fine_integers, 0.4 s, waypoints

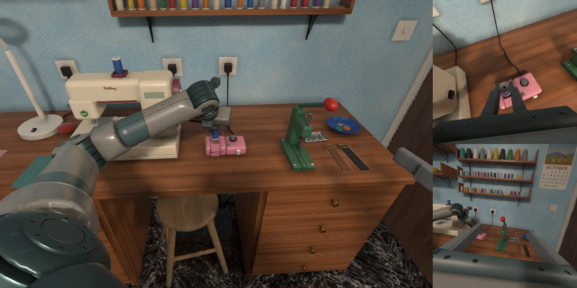R 583 -18 324, 61 79 -7, 79 -62 -5, 128. L 653 538 94, 53 31 -79, 50 -86 0, 25. Camera 119 59 573, 59 53 -61, 66 -75 0
58329,-1794,32436,-17547,-8012,-15886,12800,65320,53804,9379,-27186,-7339,-9411,2453

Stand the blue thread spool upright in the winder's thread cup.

58314,-1774,32446,-17536,-8005,-15900,12800,65250,53802,8473,-27213,-7406,-9383,25
